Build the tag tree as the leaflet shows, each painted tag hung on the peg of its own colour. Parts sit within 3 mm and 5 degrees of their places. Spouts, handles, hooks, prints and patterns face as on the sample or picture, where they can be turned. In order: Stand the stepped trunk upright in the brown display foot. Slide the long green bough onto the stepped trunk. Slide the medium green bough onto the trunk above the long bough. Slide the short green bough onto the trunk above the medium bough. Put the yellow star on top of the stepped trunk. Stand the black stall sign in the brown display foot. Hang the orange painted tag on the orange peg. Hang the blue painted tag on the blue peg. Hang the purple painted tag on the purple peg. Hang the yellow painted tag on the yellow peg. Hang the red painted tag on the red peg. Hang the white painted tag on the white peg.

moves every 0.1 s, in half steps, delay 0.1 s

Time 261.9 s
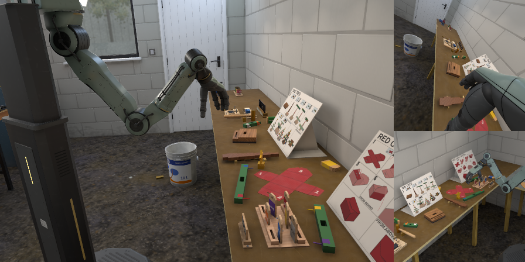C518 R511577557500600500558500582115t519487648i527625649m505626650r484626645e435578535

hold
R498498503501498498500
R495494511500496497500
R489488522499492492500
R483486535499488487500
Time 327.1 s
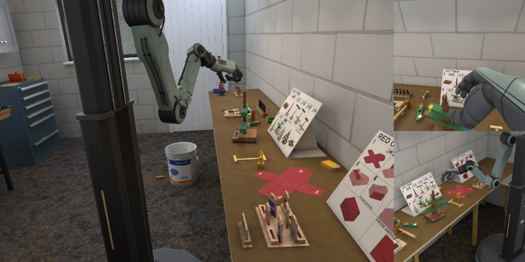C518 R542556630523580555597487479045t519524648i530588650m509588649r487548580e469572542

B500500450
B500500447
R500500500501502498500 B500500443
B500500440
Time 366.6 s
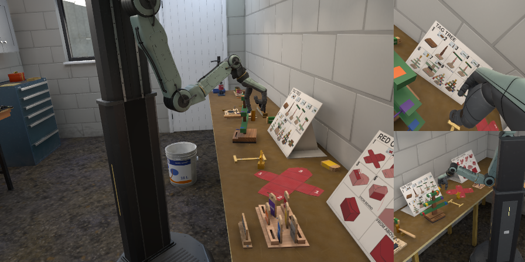C518 R569591604499600498600501494025t519525649i519587650m508552590r487548580e475562556

R488530472509538491500
R488532472510538492500
R487534469510538492500
R487532469509538491500
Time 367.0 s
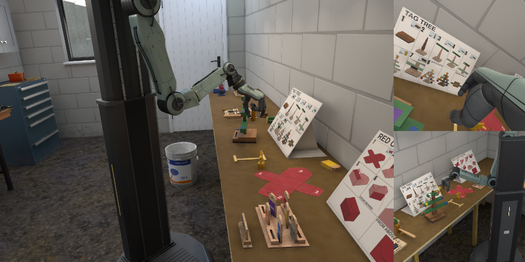C518 R567598598505600505594497465025t519525649i519587650m508552590r487548580e468564552

R487532469507536490500
R487532469507536490500
R486534468510538490500
R487532466510538490500
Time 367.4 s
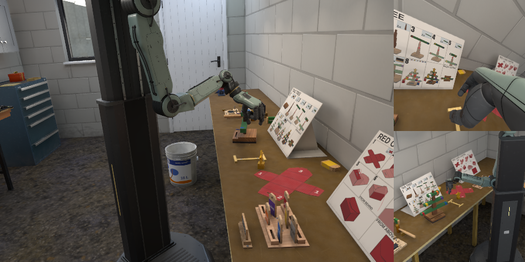C518 R565605592515598509580493440025t519525649i519587650m508552590r487548580e463565549

R485534465508538489500
R487534466506538487500
R487532466506538487500
R486532464508538489500
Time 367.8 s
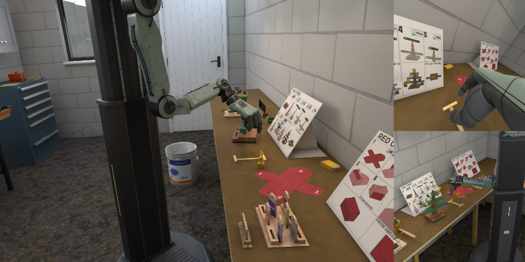C518 R562612584527596509558492419025t519525649i519587650m508552590r487548580e460566547

R486532464508536489500
R486530464506536487500
R486530464505538486500
R488530462505538486500
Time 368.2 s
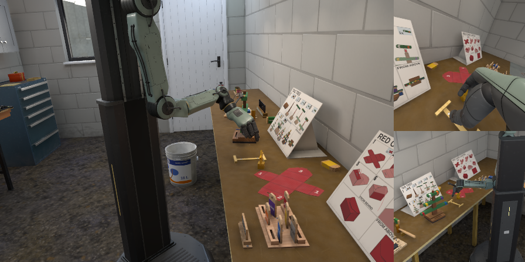C518 R560619576538592506532493406025t519525649i519587650m508552590r487548580e458566545

R490530461505538486500
R490530461504538488500
R490526461504536488500
R490524461505536486500
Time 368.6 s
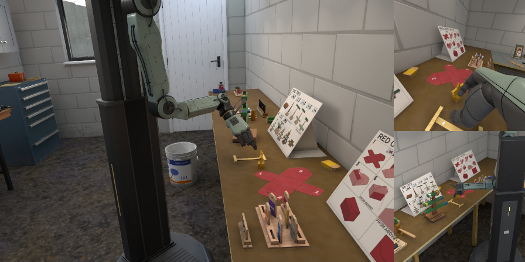C518 R558625567548588497503494400025t519525649i519587650m508552590r487548580e459566546

R492524460505538486500
R495522462504536488500
R496518468501530491500
R498512474500526493500
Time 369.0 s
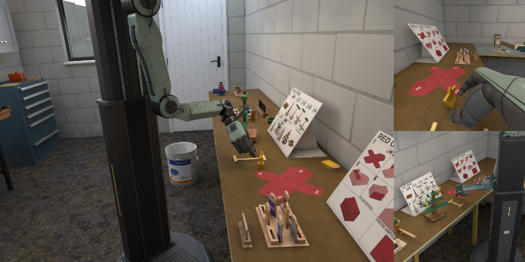C518 R557630558554583486476499403025t519525649i519587650m508552590r487548580e462566547

R498508482501518496500
R498504489500510497500
hold
R501500498
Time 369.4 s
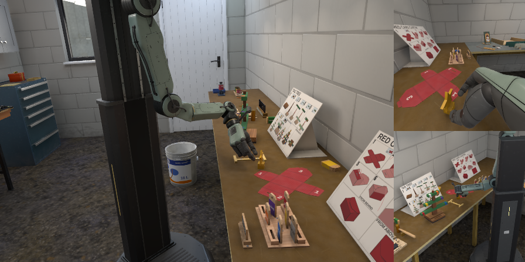C518 R557631554555581479465500406025t519525649i519587650m508552590r487548580e464565549

hold
hold
R503506500t500502500i500498500
R507512497
R515522493502500501500
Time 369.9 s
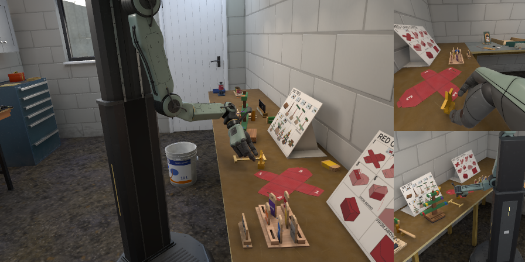C518 R557633554555581479465500406024t519526649i520586650m508552590r487548580e465565549

R521530491
R523534492
R520532492
R515524493
